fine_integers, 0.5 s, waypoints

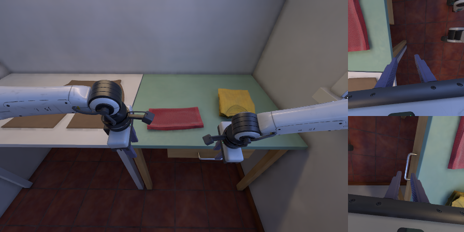R 452 -162 847, 26 1 -97, 96 5 26, 27. L 415 168 921, 14 2 -99, -98 -14 -14, 50. Base. Head 3 45. Camera 151 4 1359, 71 4 -71, 5 -100 0
45192,-16249,84716,20283,21332,2816,2686,41520,16841,92147,-22886,19932,-1428,4973,0,0,0,525,7869

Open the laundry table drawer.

49599,-16932,71193,20180,21127,3071,2686,41529,16828,92196,-22883,19934,-1428,4973,5,-1,0,529,7882
